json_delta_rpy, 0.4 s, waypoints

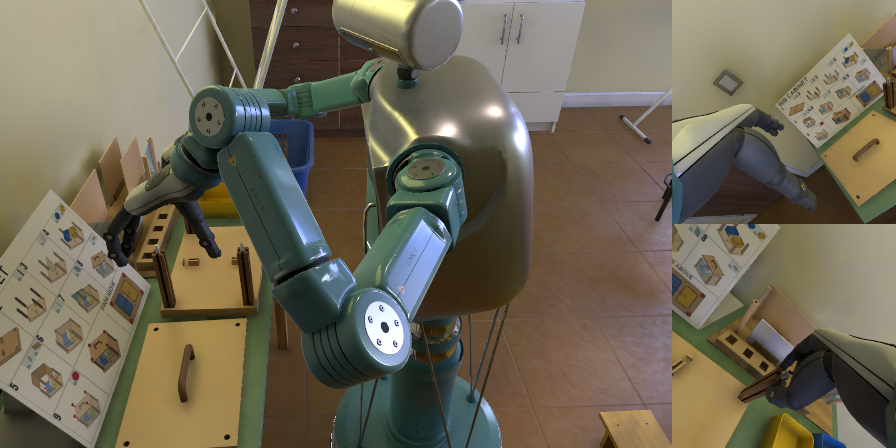R 574 -231 899, 1 1 -100, 100 -1 1, 19, tips 15 23 124, 15 70 126, 6 44 74. L 449 347 1139, 0 0 -100, -100 0 0, 96, tips 15 12 123, 21 -106 124, 4 -106 125. Base. Camera 246 951 1597, -2 -82 -57, -100 3 -1

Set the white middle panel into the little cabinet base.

{"right": {"position": {"x": 1.0, "y": -1.1, "z": 41.6}, "grip": 0.19, "thumb": {"thumb_x": 0.1, "thumb_y": 0.0, "thumb_z": 0.0}, "index": {"index_x": -0.1, "index_y": -0.3, "index_z": -0.1}, "middle": {"middle_x": 0.0, "middle_y": 0.1, "middle_z": 0.3}}, "base": {"forward": 0.0, "left": -0.2, "turn_left": 0.0}}
